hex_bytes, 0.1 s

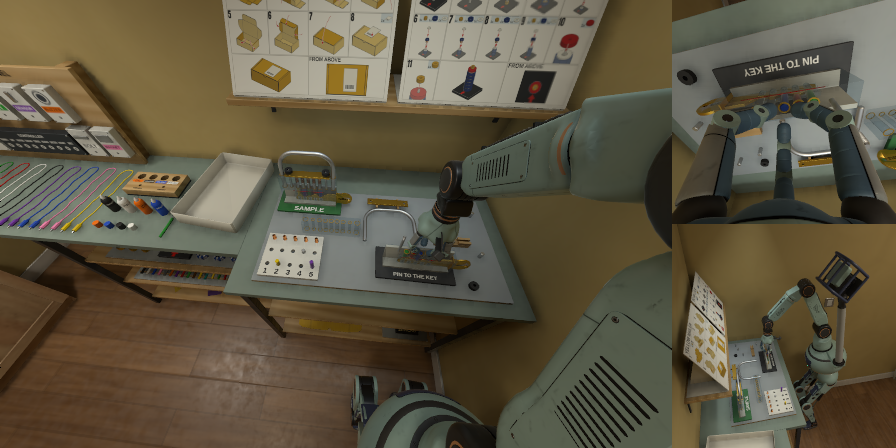R 245 539 322, 0 100 1, -68 -1 73, 20, tips 0 -18 147, 16 9 147, -15 9 147. Base. Camera 665, 0 80 60, 100 0 0

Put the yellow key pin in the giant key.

848822731800800800D90800800800800800800800800800800800800
